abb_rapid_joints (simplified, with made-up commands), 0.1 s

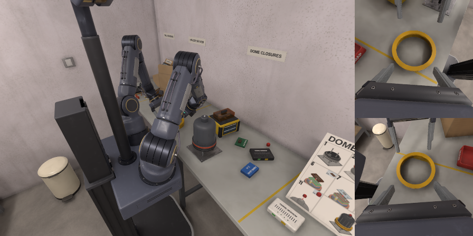R joints -43 58 -14 92 44 45 67, 381 171 942, -24 52 -82, 91 41 -1, 106. L joints 20 26 -32 123 47 46 26, 325 312 915, 23 -53 -82, -91 -41 0, 106. Torso joints 573. Base. Camera -90 -644 1548, 40 74 -54, 86 -51 -7
T_ROB_R: MoveAbsJ [-42.6,58.2,-13.9,92.2,44.5,44.9,66.8], v10, fine, tool0;
T_ROB_R: g_MoveTo 105.7;
T_ROB_L: MoveAbsJ [19.6,26.0,-32.0,123.0,47.3,46.1,25.5], v10, fine, tool0;
T_ROB_L: g_MoveTo 105.6;
Set_torso [573.2];
Set_base [0.0,0.0,0.0];

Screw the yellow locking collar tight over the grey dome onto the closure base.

T_ROB_R: MoveAbsJ [-41.5,61.4,-12.5,91.2,45.8,42.1,65.0], v200, fine, tool0;
T_ROB_L: MoveAbsJ [19.8,26.2,-31.8,123.2,47.7,45.5,24.9], v30, fine, tool0;
Set_base [0.0,0.1,0.0];
